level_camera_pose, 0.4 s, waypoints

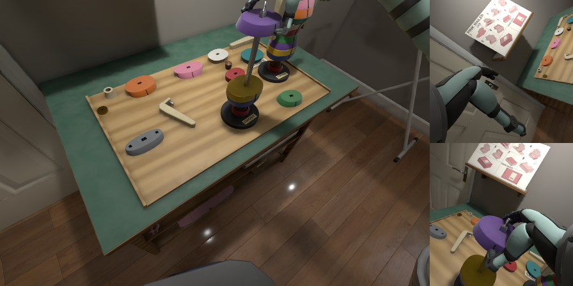R 116 203 456, -44 89 -14, -67 -22 71, 76, tips 15 3 93, 20 91 103, 1 92 107. L -437 44 128, -2 98 18, 15 18 -97, 81, tips 13 22 97, 18 -100 98, 3 -101 99. Base. Head -14 43. Camera 507, 5 83 56, 100 -6 0
R529551364456589486433478571076t500500500i500500500m500500500 L391511282498598518515518403081t500500500i500500500m500500500 B500500500 E500500

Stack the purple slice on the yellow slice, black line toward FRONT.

R529577364448582478435479573061t498506498i499491502m501484502 L391511282498598518515518403080m500501501
